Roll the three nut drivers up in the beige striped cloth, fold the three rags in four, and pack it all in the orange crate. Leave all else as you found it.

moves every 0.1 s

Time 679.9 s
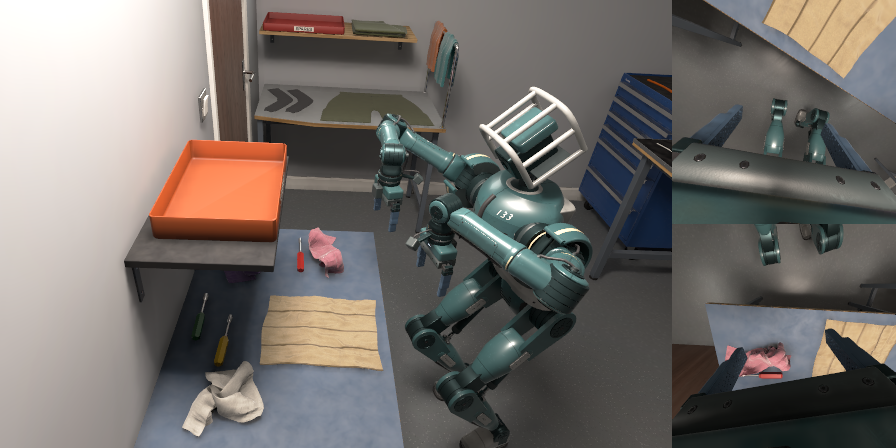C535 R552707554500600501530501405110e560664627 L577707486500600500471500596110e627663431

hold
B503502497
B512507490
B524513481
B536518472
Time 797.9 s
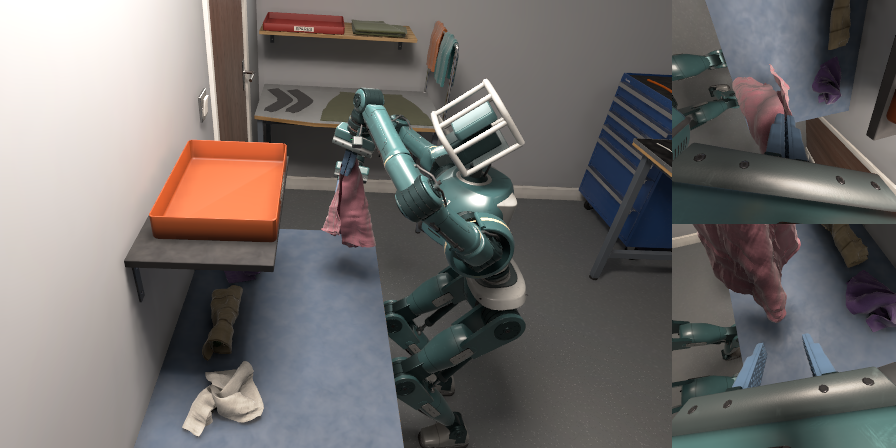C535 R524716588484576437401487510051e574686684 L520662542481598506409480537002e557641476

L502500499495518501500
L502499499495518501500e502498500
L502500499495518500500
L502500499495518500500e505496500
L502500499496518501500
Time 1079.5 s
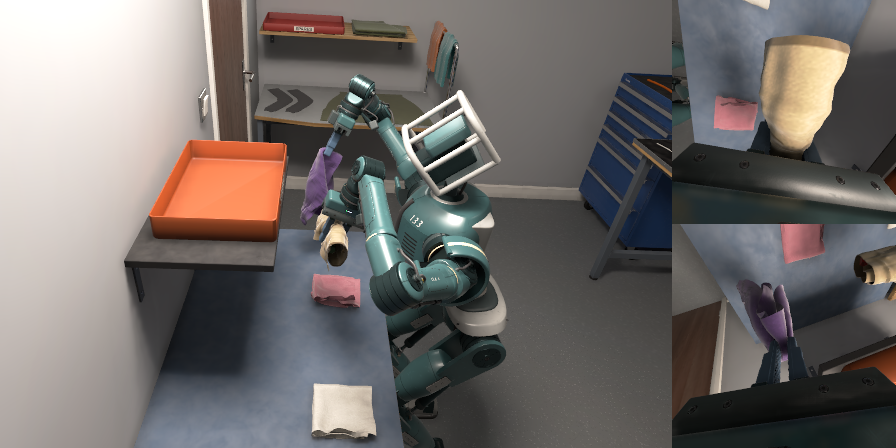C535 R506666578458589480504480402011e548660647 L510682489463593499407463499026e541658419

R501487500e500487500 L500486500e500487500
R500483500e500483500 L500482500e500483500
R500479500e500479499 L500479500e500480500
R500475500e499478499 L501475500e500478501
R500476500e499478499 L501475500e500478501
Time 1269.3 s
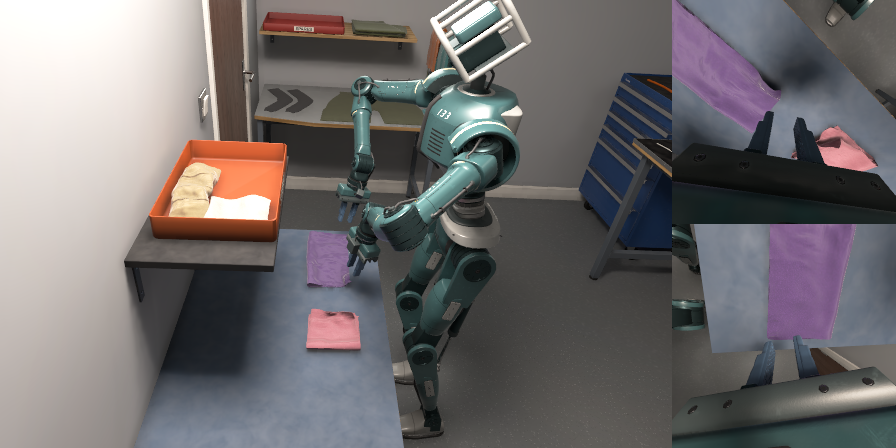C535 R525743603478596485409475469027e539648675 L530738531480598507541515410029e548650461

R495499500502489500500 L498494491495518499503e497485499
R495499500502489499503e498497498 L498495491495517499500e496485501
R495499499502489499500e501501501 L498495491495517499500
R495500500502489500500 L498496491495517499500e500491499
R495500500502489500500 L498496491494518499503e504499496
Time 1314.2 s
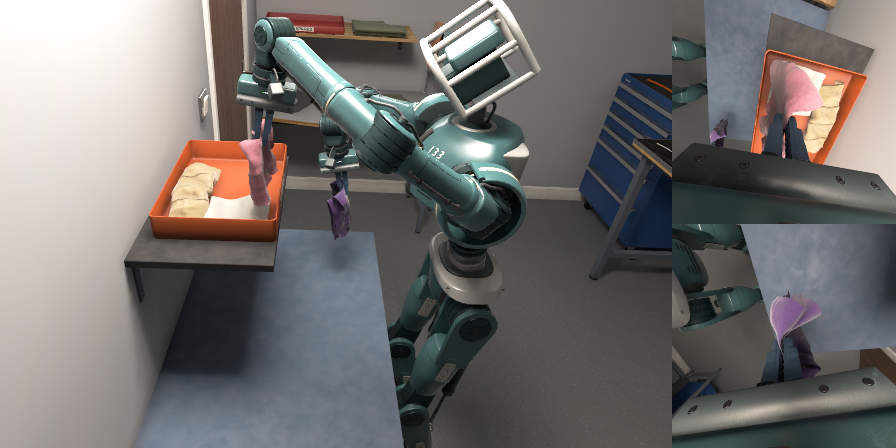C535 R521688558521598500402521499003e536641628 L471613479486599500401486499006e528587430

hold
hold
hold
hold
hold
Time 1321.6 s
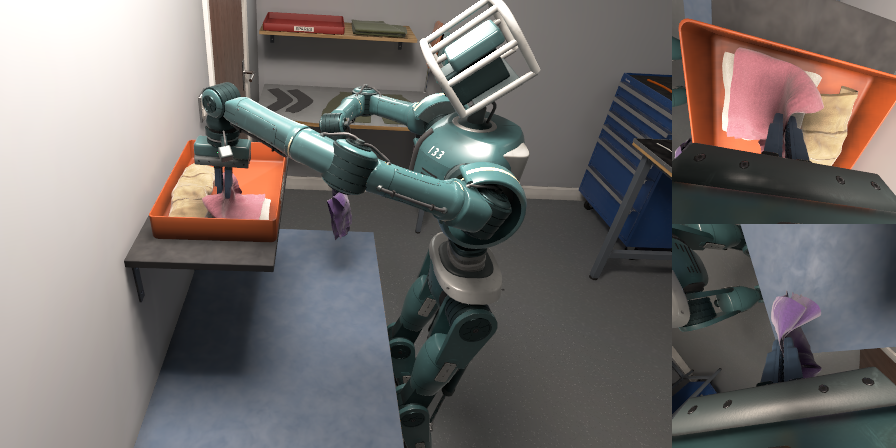C535 R521688558521598500402521499003e536641628 L450646479497600500400497499006e515605441

L493509500500500497500
L494508500500500497500
L495507500500500497500
L497506500500500498500
L499503500500500499500
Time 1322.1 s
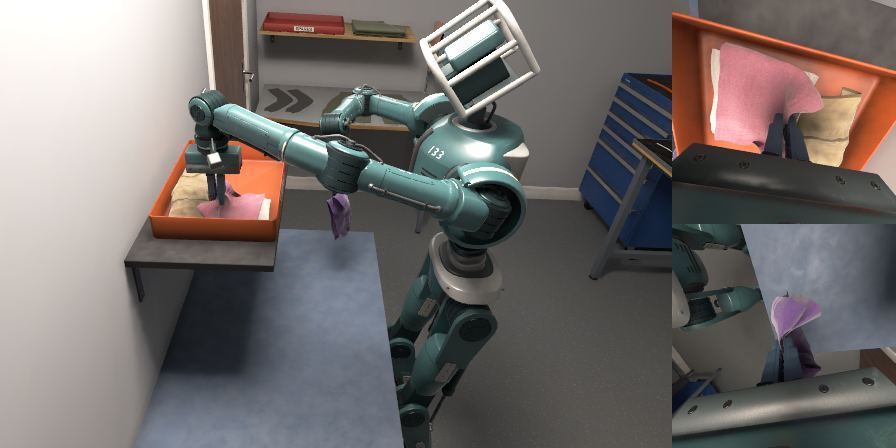C535 R521688558521598500402521499003e536641628 L447650479503600500400503499006e512609447

hold
hold
hold
hold
hold
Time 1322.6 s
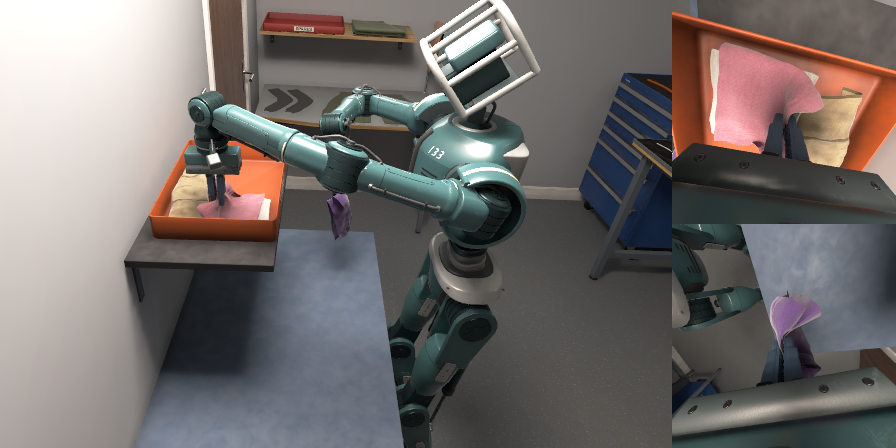C535 R521688558521598500402521499003e536641628 L447650479503600500400503499006e512609448

L499500500500500500524
L497501500500500501530
L496501500500500502500
L495500500500500503500
L495499500500500503500
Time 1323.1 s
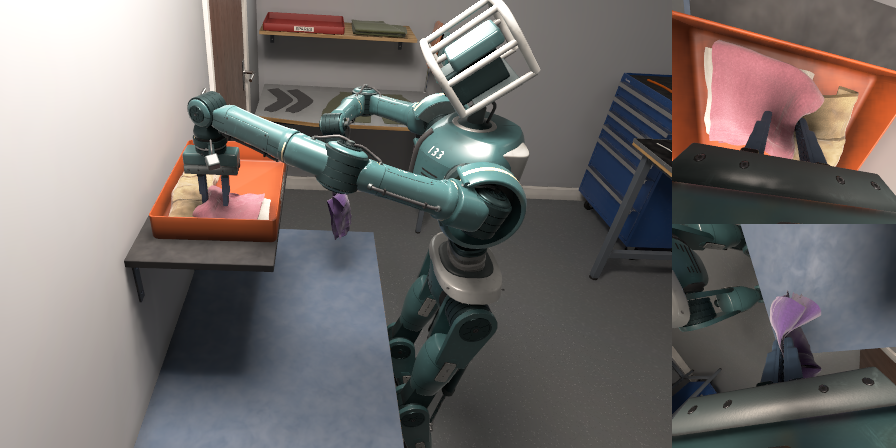C535 R521688558521598500402521499003e536641628 L445651479500600500400500499036e512609448

L496499500500500502500
L497500500
L499500500500500501500
hold
hold
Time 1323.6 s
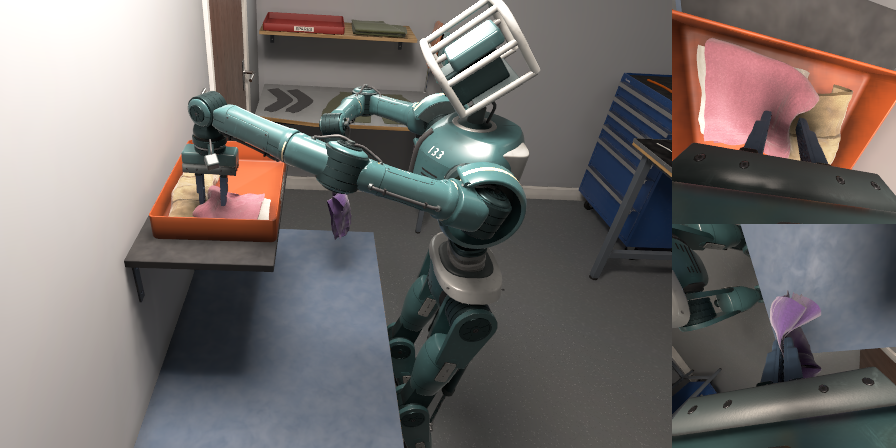C535 R521688558521598500402521499003e536641628 L444650479498600500400498499036e512609448

hold
R499490500500500502500 L500495500
R498479500500500503500 L500489500500500501500
R498475499500500503500 L501487500
R498476499500500503500 L502488499500500501500
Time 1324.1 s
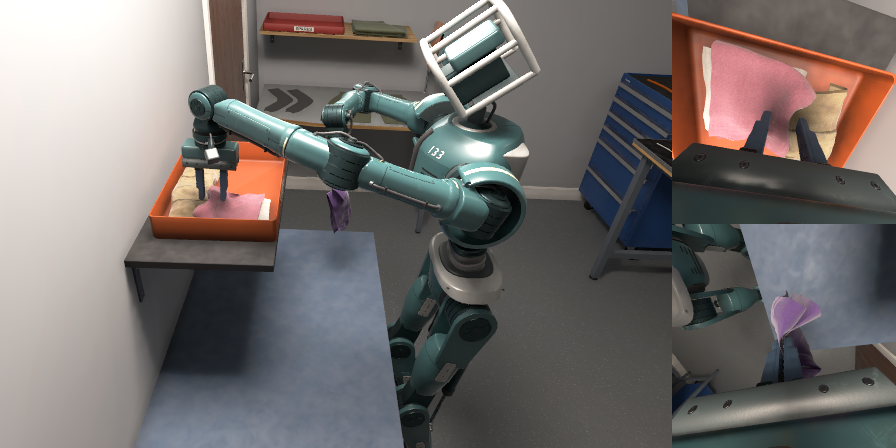C535 R520681558518598500402518499003e535638628 L444647479497600500400497499036e513607448

R497476499500500503500 L502488500500500501500
R497476500500500503500 L502487500500500501500
R498476499500500503500 L503488500500500501500
R498476499500500503500e499482499 L504489499500500501500
R497477499500500503500e501477500 L504488499500500501500
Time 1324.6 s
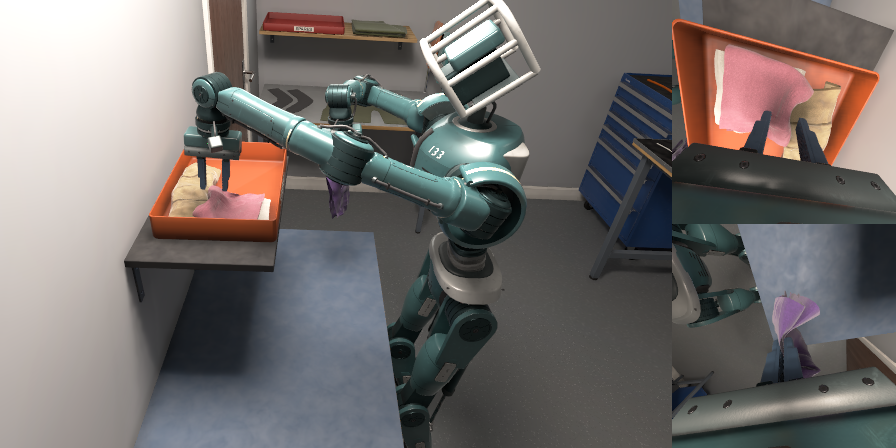C535 R519667558512599500401512499003e534631627 L445640478495600500400495499036e514604447

R497477498e500480499 L505488499500500501500
R497476498500500502500e500480498 L506489499500500501500
R496476498500500503500e501480498 L506490498500500501500
R497476498500500504500e501483498 L507490498500500501500
R497477498500500503500e501483497 L508491499500500501500
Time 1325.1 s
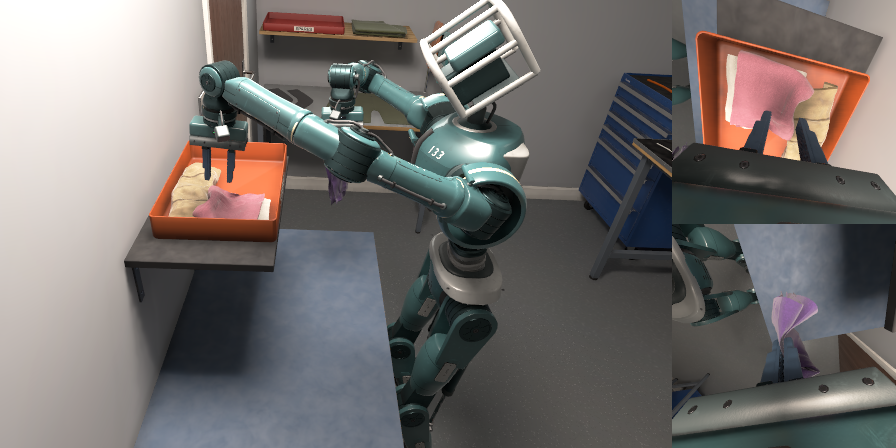C535 R517654557506600500400506499003e534620626 L449634477492600500400492499036e516600443

R496477498500500503500e502480496 L508491499500500501500
R496476498500500503500e502481496 L508491499500500501500
R497476497500500503500e503481496 L509492499500500501500
R496477497500500503500e504479495 L510493499500500501500
R496477497500500503500e505479495 L511494498500500501500
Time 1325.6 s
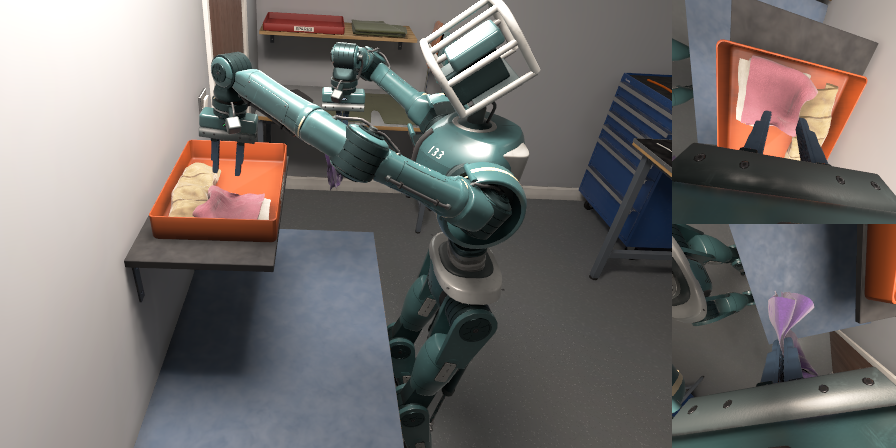C535 R515641555501600500400501499003e536609623 L454629477490600499400490499036e519596438

R496477497500500503500e506479495 L511494498500500501500
R495476497500500503500e504482494 L511495498
R495476497500500503500e504482493 L511496498500500501500
R495477496500500503500e506481493 L511496498
R495477495500500503500e508479492 L511496498501500501500
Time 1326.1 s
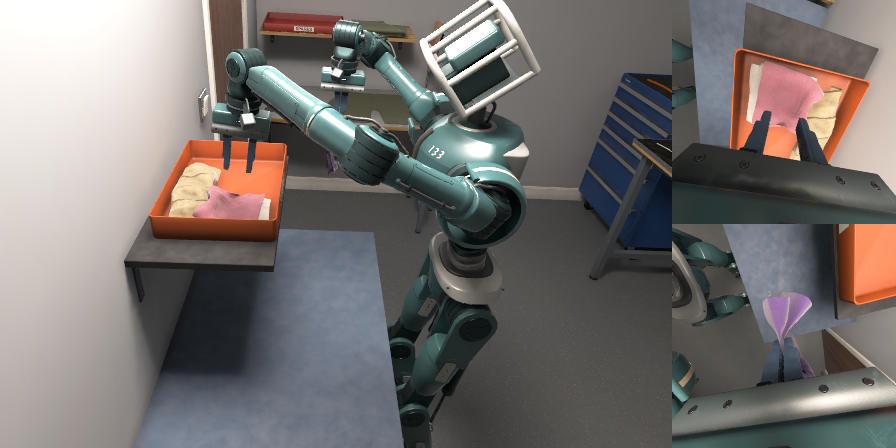C535 R512628553496600500400496499003e539598620 L460627476488599499401488499036e522594431

R495477495500500503500e508480492 L512497499e508494489
R494477495500500504500e505483492 L512498498500500501500
R494477495500500504500e505484491 L512498498
R494479495500500503500e507483491 L510499498500500501500
R496487497e505489494 L506499499
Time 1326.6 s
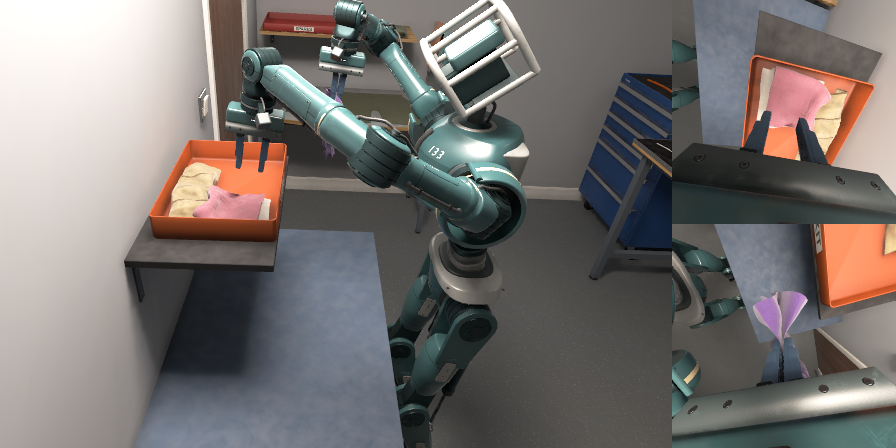C535 R509615551490599500401490499003e542588615 L466625475486599500401486499036e526592425

R498496499e502497498
L500500501
hold
hold
hold
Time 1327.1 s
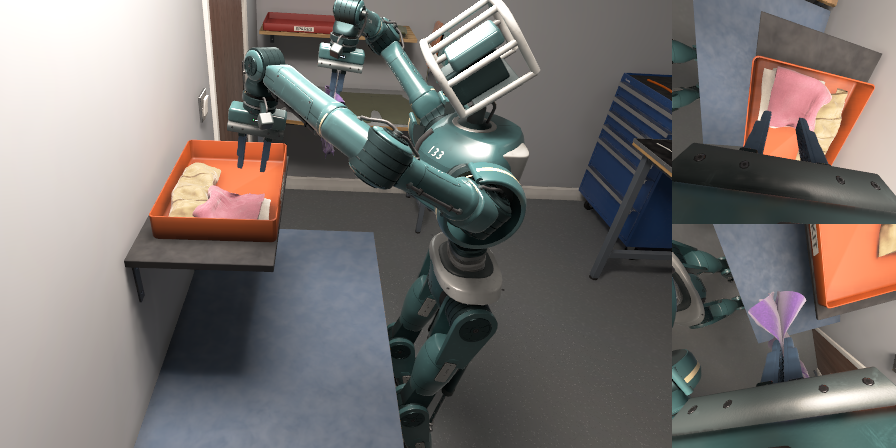C535 R509614550489599500401489499003e543587614 L467625475486599500401486499036e527592425

hold
hold
hold
hold
R498494497 L508500497500500500503
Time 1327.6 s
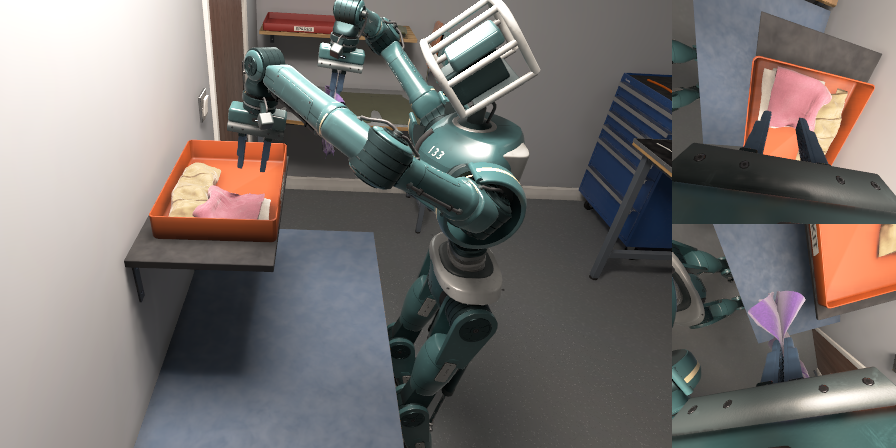C535 R509614550489599500401489499003e543587614 L467625475486599500401486499036e527592425

R495488495500500499500e501490491 L516500494500500500506
R493486492e504485488 L519499492
R492488492e504485487 L519499491500500500503
R490490492500500500500e500489487 L518500491
R489492491500500499500e496493486 L518501491
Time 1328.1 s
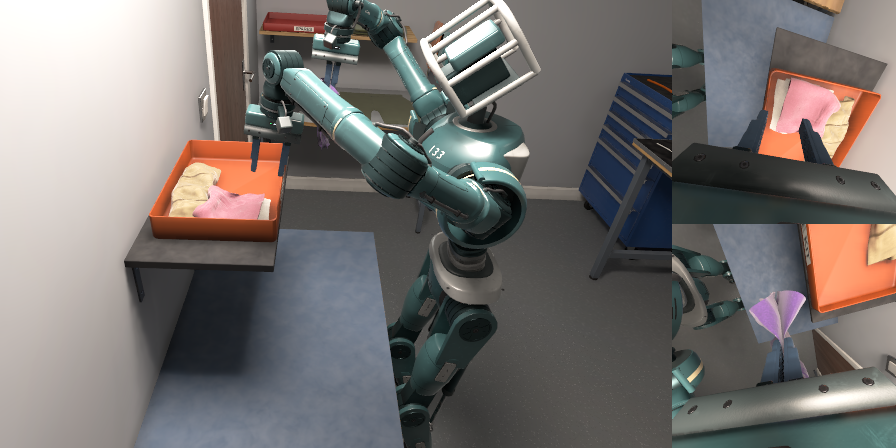C535 R505608547491600500400491499003e543581608 L476625470485599499401485499045e532591416

R488493491 L518501491
R487494491500500499500 L518501490500500499505
R487495491e496494486 L517501490
R487496491e500491485 L517501490500500500503
R487496491500500500500e498493485 L517501490
